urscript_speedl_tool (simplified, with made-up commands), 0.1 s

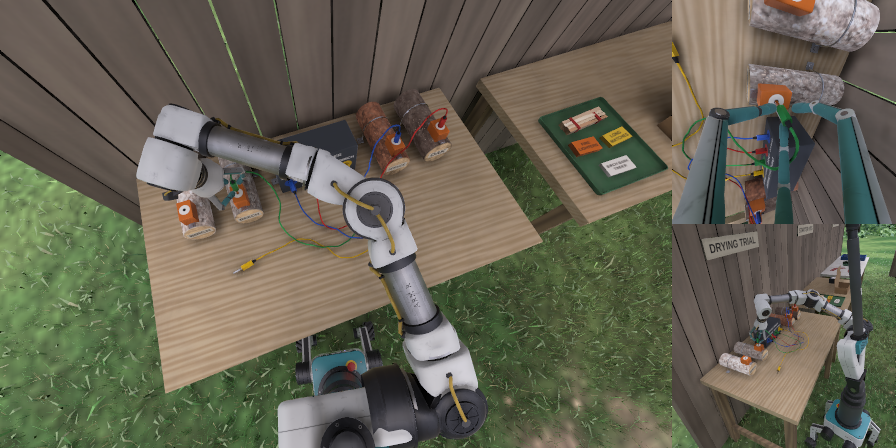R -288 675 372, 0 92 38, 0 -38 92, 27, tips 0 -20 200, 17 10 199, -17 10 200. Base. Camera 847, 0 93 36, 100 0 0

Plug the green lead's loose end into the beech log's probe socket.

speedl(in_tool([-0.017, 0.020, -0.005, 0.00, -0.27, 0.67]), a=5)
rq_move(215)
set_thumb([0.000, 0.000, 0.000])
set_index([0.000, 0.000, 0.000])
set_middle([0.000, 0.000, 0.000])
set_base([0.000, 0.000, 0.00])
